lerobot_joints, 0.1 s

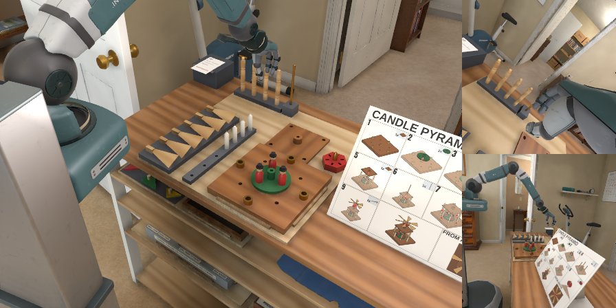R joints 18 54 89 -5 0, 707 -190 207, 9 -2 -100, 95 -31 9, 28, tips 15 25 125, 24 68 125, 6 68 125. Torso joints 810. Base. Camera -418 -545 843, 72 30 -63, 38 -92 -1
{"j1.pos": 17.7, "j2.pos": 54.0, "j3.pos": 88.6, "j4.pos": -4.9, "j5.pos": 0.3, "grip.pos": 29, "thumb_x.pos": 15.1, "thumb_y.pos": 25.4, "thumb_z.pos": 124.6, "index_x.pos": 24.1, "index_y.pos": 67.8, "index_z.pos": 125.2, "middle_x.pos": 6.0, "middle_y.pos": 68.2, "middle_z.pos": 125.2, "t1.pos": 810.2, "forward.pos": 0.0, "left.pos": 0.0, "turn_left.pos": 0.0}

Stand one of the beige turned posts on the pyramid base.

{"j1.pos": 14.1, "j2.pos": 59.3, "j3.pos": 77.2, "j4.pos": 0.3, "j5.pos": 0.4, "grip.pos": 29, "thumb_x.pos": 15.2, "thumb_y.pos": 25.5, "thumb_z.pos": 124.6, "index_x.pos": 24.2, "index_y.pos": 67.8, "index_z.pos": 125.1, "middle_x.pos": 6.0, "middle_y.pos": 68.5, "middle_z.pos": 125.2, "t1.pos": 810.2, "forward.pos": 0.0, "left.pos": 0.0, "turn_left.pos": 0.0}
